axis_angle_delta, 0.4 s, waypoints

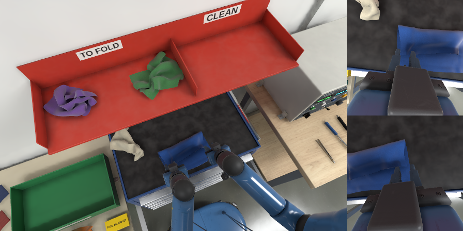R 457 -89 55, 59 0 -81, 6 -100 4, 26. L 442 111 56, 59 1 -81, -1 -100 -2, 26. Base. Camera 238 157 991, 42 -14 -90, -37 -93 -2

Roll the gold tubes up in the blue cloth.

right position: -2.8 -0.2 -2.7; rotation: 0.16 0.99 -0.02 11.7
left position: -2.6 -0.8 -2.8; rotation: -0.13 0.91 0.40 11.9
